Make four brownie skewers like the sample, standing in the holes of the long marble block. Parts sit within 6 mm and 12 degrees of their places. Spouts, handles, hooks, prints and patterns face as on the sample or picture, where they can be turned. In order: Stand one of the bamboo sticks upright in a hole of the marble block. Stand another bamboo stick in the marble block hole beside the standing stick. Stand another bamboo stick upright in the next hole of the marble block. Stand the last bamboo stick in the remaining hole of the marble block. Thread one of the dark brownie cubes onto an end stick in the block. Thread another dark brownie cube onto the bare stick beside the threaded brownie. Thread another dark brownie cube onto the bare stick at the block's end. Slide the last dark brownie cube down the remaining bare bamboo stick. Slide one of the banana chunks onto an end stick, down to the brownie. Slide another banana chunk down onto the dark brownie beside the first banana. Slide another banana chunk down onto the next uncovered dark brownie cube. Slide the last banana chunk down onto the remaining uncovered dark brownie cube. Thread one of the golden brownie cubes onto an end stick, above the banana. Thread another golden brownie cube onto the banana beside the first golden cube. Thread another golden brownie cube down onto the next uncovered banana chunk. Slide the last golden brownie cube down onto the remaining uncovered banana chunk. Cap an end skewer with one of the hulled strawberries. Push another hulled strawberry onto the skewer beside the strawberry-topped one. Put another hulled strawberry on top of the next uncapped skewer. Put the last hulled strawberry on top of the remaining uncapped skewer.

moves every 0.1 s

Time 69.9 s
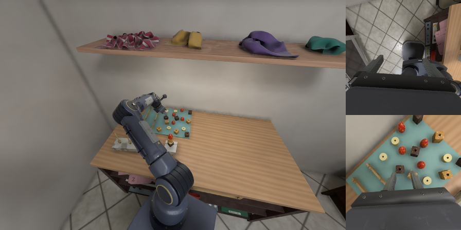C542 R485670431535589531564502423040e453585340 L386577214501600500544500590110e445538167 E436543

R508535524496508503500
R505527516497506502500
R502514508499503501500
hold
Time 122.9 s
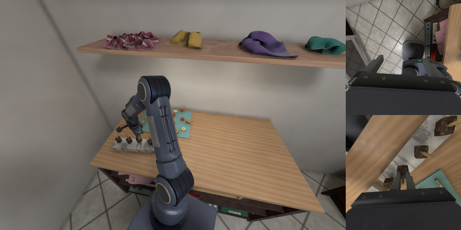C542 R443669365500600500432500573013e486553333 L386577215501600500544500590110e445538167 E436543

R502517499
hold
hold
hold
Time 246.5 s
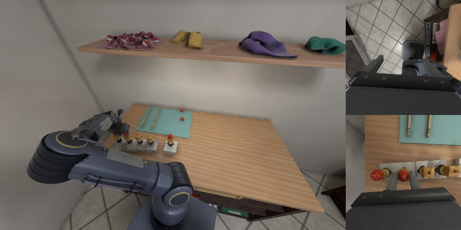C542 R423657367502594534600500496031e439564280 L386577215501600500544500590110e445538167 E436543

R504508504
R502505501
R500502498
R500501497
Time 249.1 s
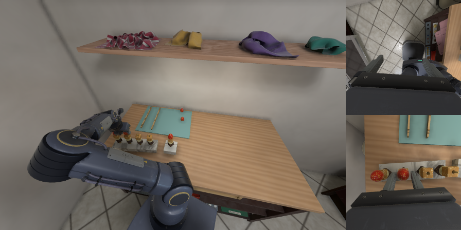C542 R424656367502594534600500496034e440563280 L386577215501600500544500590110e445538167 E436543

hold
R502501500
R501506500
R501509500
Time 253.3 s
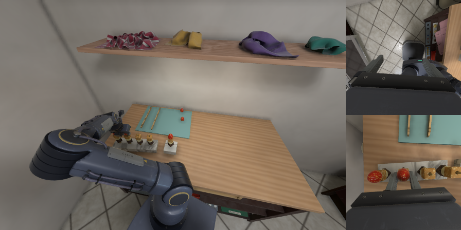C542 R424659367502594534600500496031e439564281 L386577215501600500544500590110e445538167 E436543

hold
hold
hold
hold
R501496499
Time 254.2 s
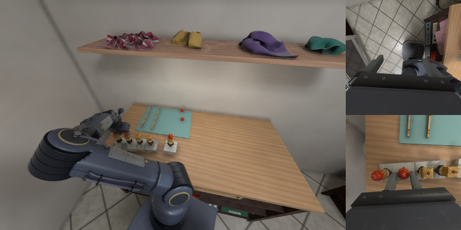C542 R424655367501594534600500496032e441563281 L386577215501600500544500590110e445538167 E436543

hold
hold
hold
R501503500
R501508500
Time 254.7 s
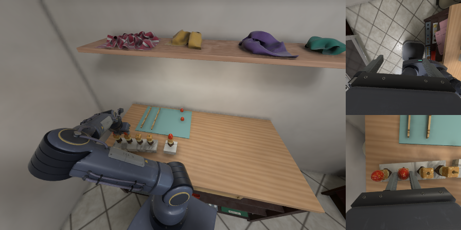C542 R424656367501594534600500496031e440563281 L386577215501600500544500590110e445538167 E436543

R502511499
R502510499
R501507500
R501504500
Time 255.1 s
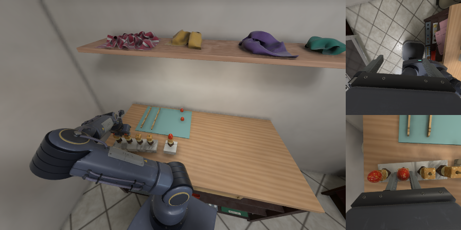C542 R424659367501594534600500496031e439564282 L386577215501600500544500590110e445538167 E436543

hold
hold
R501501500500500500510
hold
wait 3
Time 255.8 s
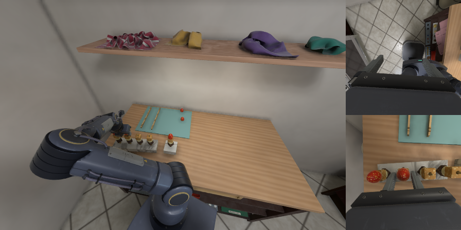C542 R424659367502594534600500496041e439564282 L386577215501600500544500590110e445538167 E436543

R501495499497500500500
R501490499493500501500
R501485500489500501500
R501482500487500501500
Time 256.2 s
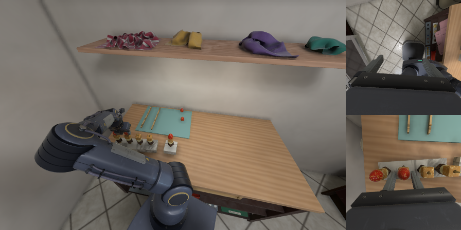C542 R424656367501597525600500496041e442561286 L386577215501600500544500590110e445538167 E436543

R501480499486500501500
R501479499485500501500
R501482499487500501500
R501487500490500500500
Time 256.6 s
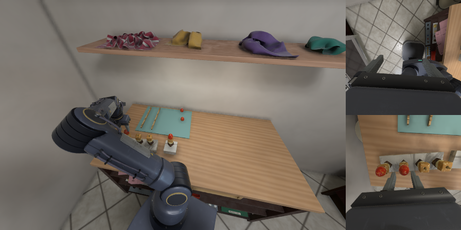C542 R424648367500600505600501496041e446558295 L386577215501600500544500590110e445538167 E436543

R501492499494500500500
hold
hold
R501500500500500500472
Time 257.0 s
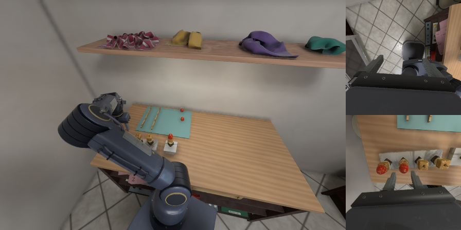C542 R424646366500600500600500496041e447558297 L386577215501600500544500590110e445538167 E436543

hold
hold
hold
hold
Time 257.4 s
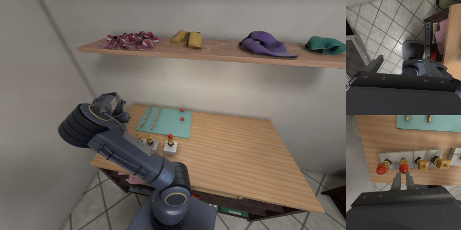C542 R424646367500600500600500496013e447558298 L386577215501600500544500590110e445538167 E436543

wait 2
R501502499
R501507499e495505500
R501513499e493507501
R501516500e493507502
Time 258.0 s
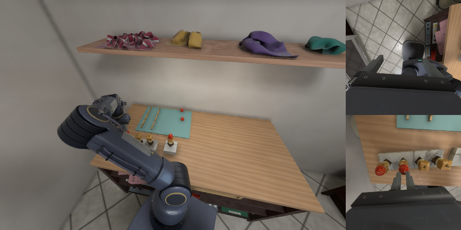C542 R424648366500600500600500496013e446559298 L386577215501600500544500590110e445538167 E436543

R501512499
R501508499
hold
hold
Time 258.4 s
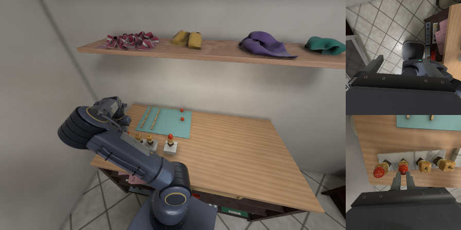C542 R424652367500600500600500496014e445561298 L386577215501600500544500590110e445538167 E436543

hold
R501500499
R501495499500500500531
R501485500
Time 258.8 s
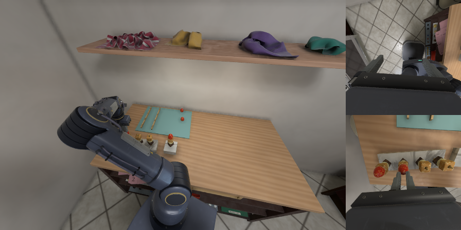C542 R424650366500600500600500496013e445560298 L386577215501600500544500590110e445538167 E436543

R502476501
R508475504
R516481509
R527495518502500500500
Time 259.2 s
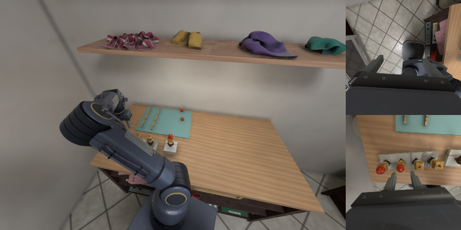C542 R428642369500600501600500496045e449556298 L386577215501600500544500590110e445538167 E436543

R537508525504501500500e506499513
R543516528505501500500e505502517
R544517528505500500500e507502520
R545517528505500499500
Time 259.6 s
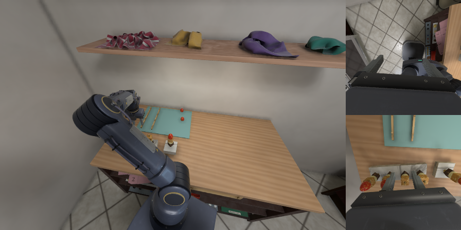C542 R446648381500600508600500495045e452556305 L386577215501600500544500590110e445538167 E436543

R545517529505500499500
R544516528504500500500
R544516528504501500500
R544516529505501500500e511508529
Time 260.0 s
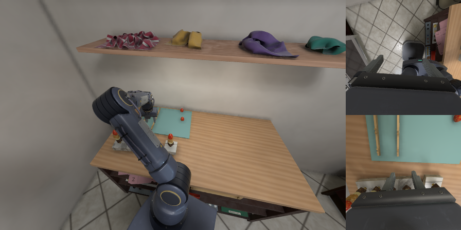C542 R464656394501599514600500494045e457557317 L386577215501600500544500590110e445538167 E436543

R543517528505500500500
R543517528505500500500
R543516528505500500500
R544516528505500499500
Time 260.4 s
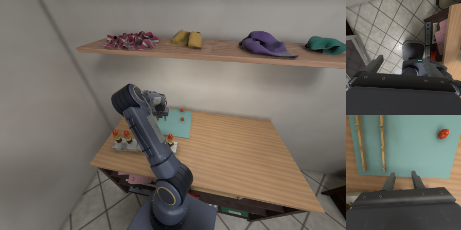C542 R480663405500598520600501495045e464562330 L386577215501600500544500590110e445538167 E436543

R544516528505501499500
R543516528505501500500e519518529
R543516528504500500500
R544516528504500500500
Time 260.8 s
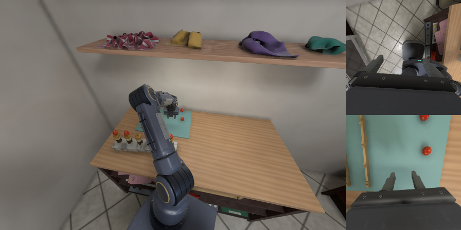C542 R501671419501597526600500494045e473569343 L386577215501600500544500590110e445538167 E436543

R543516527505500500500
R543516527505500500500
R542515526505500500500
R534512521504501500500
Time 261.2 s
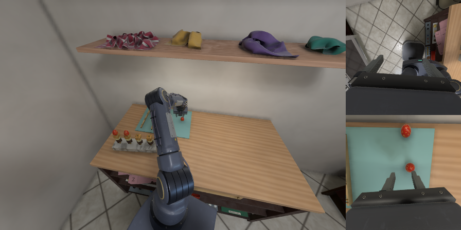C542 R519678431502595532600501494045e485578353 L386577214501600500544500590110e445538167 E436543

R525509516503501500500
R512504508
R504500501
hold
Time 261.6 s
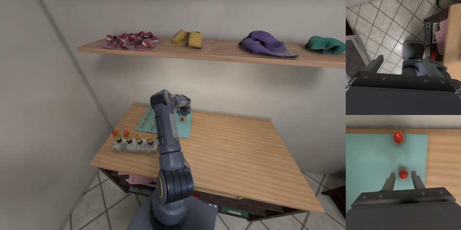C542 R524680434502594534600501493045e490583357 L386577214501600500544500590110e445538167 E436543

hold
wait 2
R500498499
R499498498
hold
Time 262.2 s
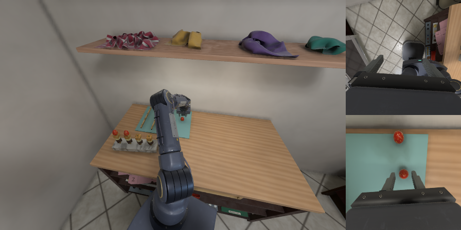C542 R524680434502594534600501493045e490582357 L386577215501600500544500590110e445538167 E436543

hold
hold
R501510499e497508503
R501520499
R501524499500499499500
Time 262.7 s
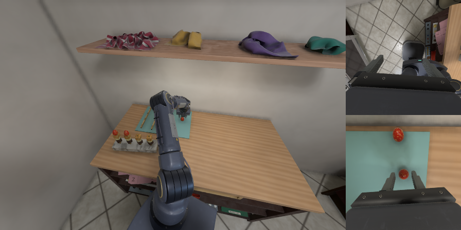C542 R524685434502594534600501493045e489586358 L386577215501600500544500590110e445538167 E436543

R500521498
R500513497
hold
R500499499
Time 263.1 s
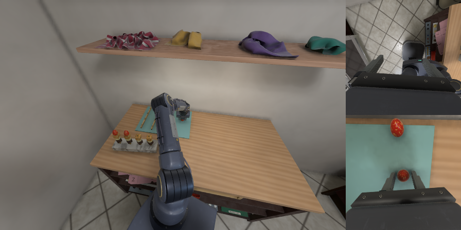C542 R524691433502594534600500494045e490589359 L386577214501600500544500590110e445538167 E436543

R500499499501500500485
hold
hold
hold
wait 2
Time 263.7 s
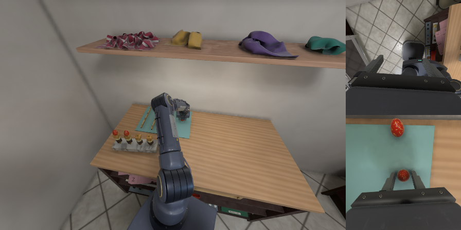C542 R523691433502594535600500494045e490589359 L386577215501600500544500590110e445538167 E436543

hold
hold
hold
hold
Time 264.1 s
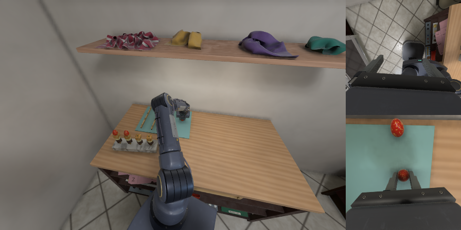C542 R523691433502594535600500494031e490589359 L386577215501600500544500590110e445538167 E436543

R500496499
R499485498
R496473495
R485468486
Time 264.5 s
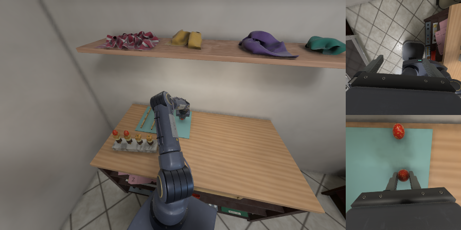C542 R523687433502594535600500494031e489585357 L386577214501600500544500590110e445538167 E436543

R473469475
R464475469e475467473
R461479466e474470471
R460482465
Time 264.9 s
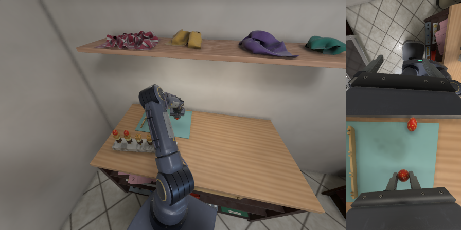C542 R511675423502594535600500494031e480570346 L386577215501600500544500590110e445538167 E436543

R461482465
R461483466
R461484466499499500500
R460483466
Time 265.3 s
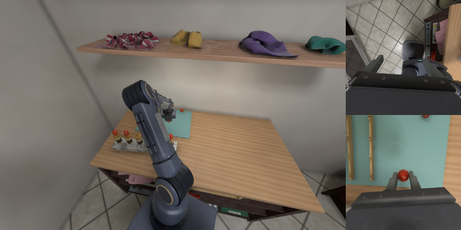C542 R494668408502594535600500494031e471559332 L386577215501600500544500590110e445538167 E436543

R461483466e475485462
R460483465e474488458
R460483465e475491457
R460483466e476493455
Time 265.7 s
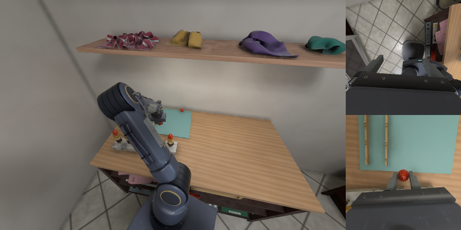C542 R475660392502594534600500495031e461553315 L386577215501600500544500590110e445538167 E436543

R460483466e478496454
R461484466500499500500e480499453
R460483466e481502451
R460483467e483504452
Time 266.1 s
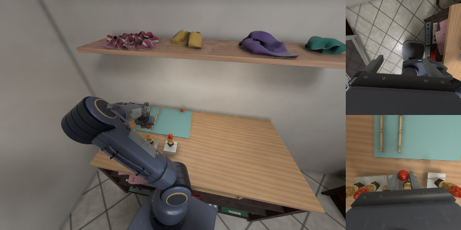C542 R460654379502594535600500495031e453552294 L386577215501600500544500590110e445538167 E436543

R463484468e487506455
R469487473e491506463
R478491481e495505475
R489495490e497503487
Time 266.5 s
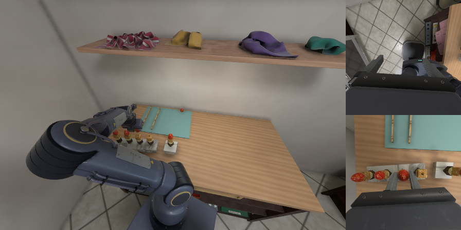C542 R445648367502594535600500495031e449554278 L386577215501600500544500590110e445538167 E436543

R497498497
hold
R501500500
hold
hold
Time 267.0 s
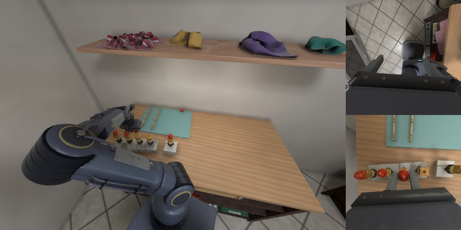C542 R443647365502594534600500496031e448555277 L386577215501600500544500590110e445538167 E436543

R502500500
R502500501
hold
hold
hold
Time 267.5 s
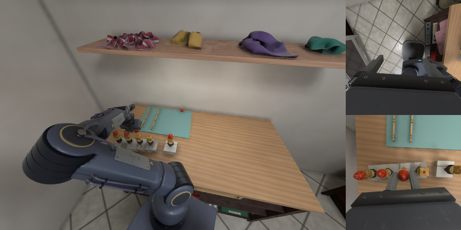C542 R443647366502594534600500496031e449555277 L386577215501600500544500590110e445538167 E436543

R501508500
R501516500
R501516500
R501511499
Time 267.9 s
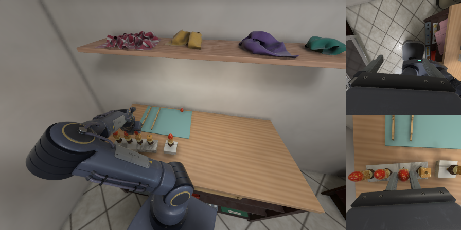C542 R443652366502594534600500495031e447556279 L386577215501600500544500590110e445538167 E436543

R501509499
R501510499
R502510500
R501511500
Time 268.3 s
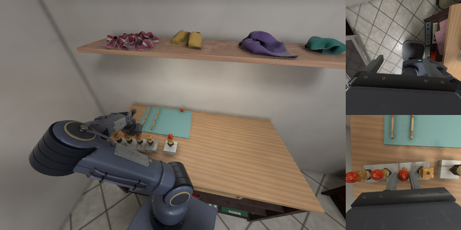C542 R443656366502594535600500496031e446557281 L386577215501600500544500590110e445538167 E436543

R501510500
R501507500
R501504499
hold
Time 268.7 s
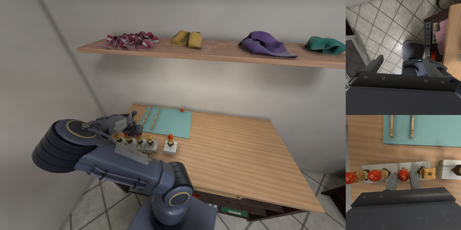C542 R443659366502594535600500496031e445557283 L386577215501600500544500590110e445538167 E436543

hold
hold
R501499500
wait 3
R501499500500500500514
hold
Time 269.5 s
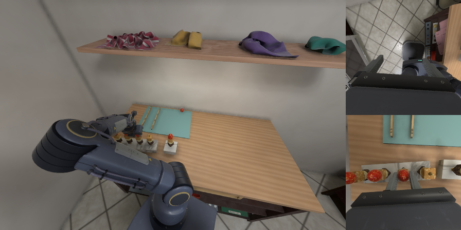C542 R443659366502594534600500496032e446557283 L386577215501600500544500590110e445538167 E436543

hold
hold
R501496499
R501486497
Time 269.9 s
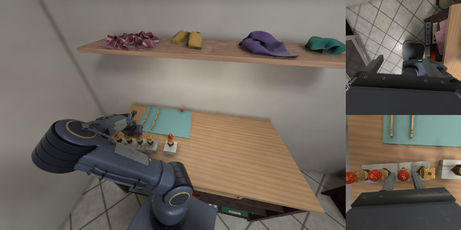C542 R443658365502594534600500496045e446557282 L386577215501600500544500590110e445538167 E436543

R501475496
R502467497
R508468504
R521480520501500500500
